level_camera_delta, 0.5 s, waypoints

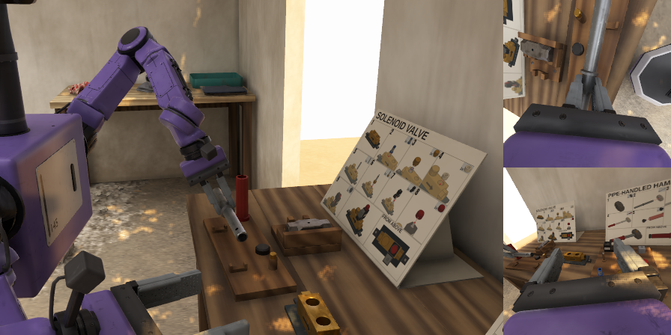R -42 298 417, 84 7 53, 53 2 -85, 94. L -59 399 926, 41 91 -9, -89 38 -25, 21. Base. Camera 1329, 0 32 95, 100 0 0

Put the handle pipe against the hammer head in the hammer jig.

R500500500 L561449578496504513479 B500500500
